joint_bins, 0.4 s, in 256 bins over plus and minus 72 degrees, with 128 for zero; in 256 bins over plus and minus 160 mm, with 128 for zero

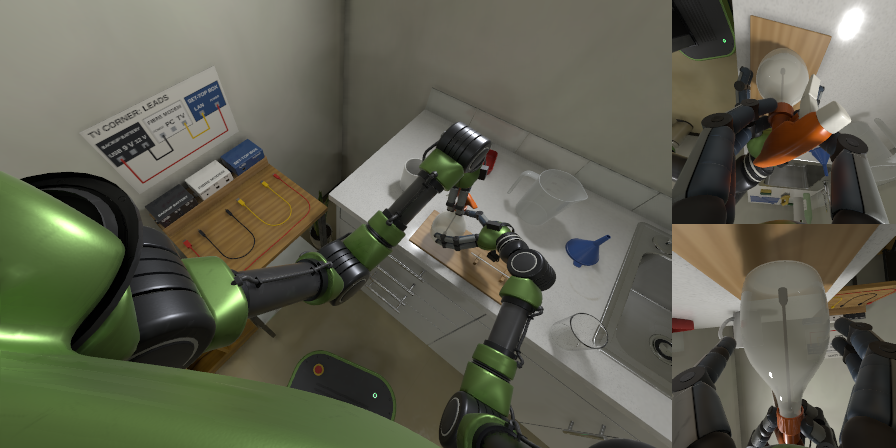R joints 9 2 102 43 -50 -156, 606 -131 86, 31 81 -50, -93 36 1, 108, tips 0 -63 145, 12 62 146, -12 62 147. L joints -30 34 90 0 -83 -159, 613 -119 176, -7 -23 -97, 97 -23 -1, 18, tips 0 17 144, 12 -16 146, -12 -20 146. Torso joints 692. Base. Camera 98 24 772, 48 20 -85, 37 -93 0

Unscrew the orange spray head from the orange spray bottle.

129 131 125 134 124 122 220 128 128 128 128 128 128 128 128 128 129 128 127 132 129 122 6 128 121 122 128 134 124 128 134 123 128 128 128 128
